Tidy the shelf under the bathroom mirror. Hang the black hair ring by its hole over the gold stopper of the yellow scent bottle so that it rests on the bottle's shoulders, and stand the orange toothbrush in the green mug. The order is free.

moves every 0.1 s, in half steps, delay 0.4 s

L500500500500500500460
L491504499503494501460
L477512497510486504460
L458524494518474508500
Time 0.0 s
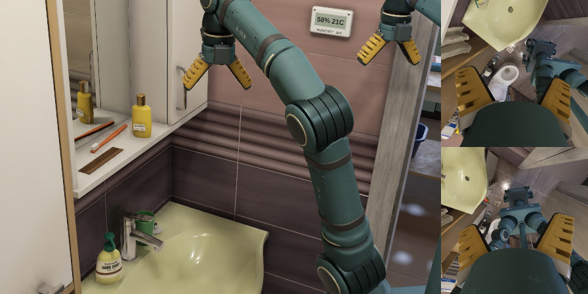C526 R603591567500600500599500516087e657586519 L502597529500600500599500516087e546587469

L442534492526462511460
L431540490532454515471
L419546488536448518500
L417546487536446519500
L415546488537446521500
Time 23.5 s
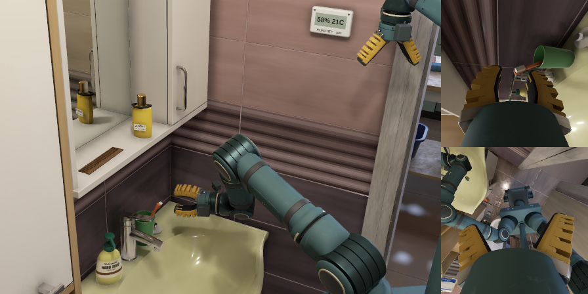C526 R603591567500600500599500516087e657586519 L477715603401506516506600498042e516646543

hold
hold
hold
hold
hold
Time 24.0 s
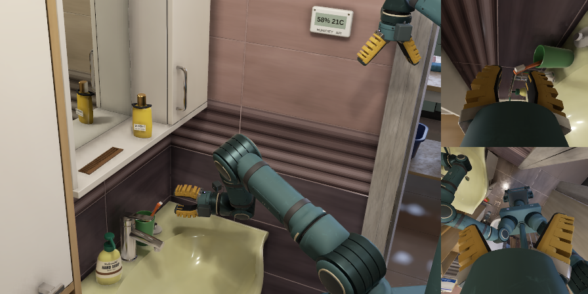C526 R603591567500600500599500516087e657586519 L477715603401506516506600498042e516646543

hold
hold
hold
hold
hold
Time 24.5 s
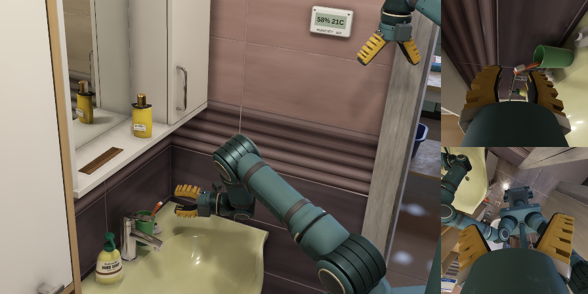C526 R603591567500600500599500516087e657586519 L477715603401506516506600498042e516646543

hold
hold
hold
hold
hold
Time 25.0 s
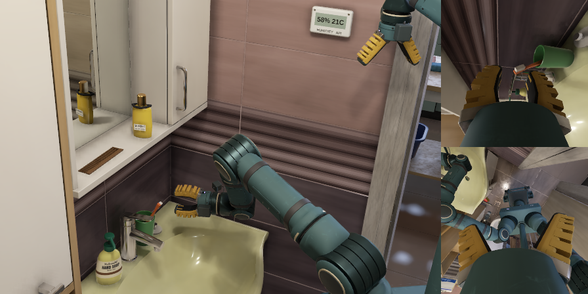C526 R603591567500600500599500516087e657586519 L477715603401506516506600498042e516646543

done
